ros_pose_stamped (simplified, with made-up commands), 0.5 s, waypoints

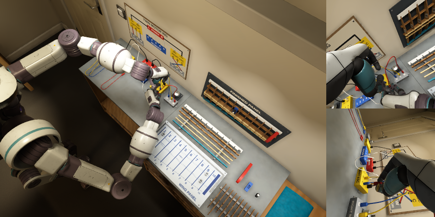R 785 -266 109, 77 15 -62, 8 94 33, 0, tips 22 42 153, 25 69 155, 9 56 78. L 780 -302 276, 0 1 -100, -100 4 0, 7, tips 24 -39 133, 26 -78 135, 9 -54 93. Base. Camera 286 -821 1421, 30 31 -90, 70 -71 -1
right_pose: {position: {x: 0.7850, y: -0.2659, z: 0.1089}, orientation: {x: 0.108, y: 0.894, z: 0.133, w: 0.414}}
right_gripper: {position: 0.0000}
right_thumb: {thumb_x: 0.0219, thumb_y: 0.0423, thumb_z: 0.1534}
right_index: {index_x: 0.0251, index_y: 0.0691, index_z: 0.1552}
right_middle: {middle_x: 0.0087, middle_y: 0.0561, middle_z: 0.0783}
left_pose: {position: {x: 0.7803, y: -0.3024, z: 0.2760}, orientation: {x: -0.691, y: 0.722, z: 0.003, w: 0.002}}
left_gripper: {position: 0.0070}
left_thumb: {thumb_x: 0.0243, thumb_y: -0.0386, thumb_z: 0.1331}
left_index: {index_x: 0.0262, index_y: -0.0777, index_z: 0.1353}
left_middle: {middle_x: 0.0085, middle_y: -0.0542, middle_z: 0.0927}
base: {forward: 0.0000, left: 0.0000, turn_left: 0.000}

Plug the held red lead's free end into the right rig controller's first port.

right_pose: {position: {x: 0.8012, y: -0.1698, z: 0.0910}, orientation: {x: 0.297, y: 0.862, z: -0.038, w: 0.410}}
right_thumb: {thumb_x: 0.0242, thumb_y: 0.0541, thumb_z: 0.1502}
right_index: {index_x: 0.0258, index_y: 0.0594, index_z: 0.1512}
right_middle: {middle_x: 0.0088, middle_y: 0.0561, middle_z: 0.0782}
left_pose: {position: {x: 0.7453, y: -0.1719, z: 0.2825}, orientation: {x: -0.465, y: 0.885, z: 0.001, w: 0.001}}
left_gripper: {position: 0.0073}
left_thumb: {thumb_x: 0.0244, thumb_y: -0.0382, thumb_z: 0.1333}
left_index: {index_x: 0.0262, index_y: -0.0781, index_z: 0.1357}
base: {forward: -0.0001, left: 0.0000, turn_left: 0.000}
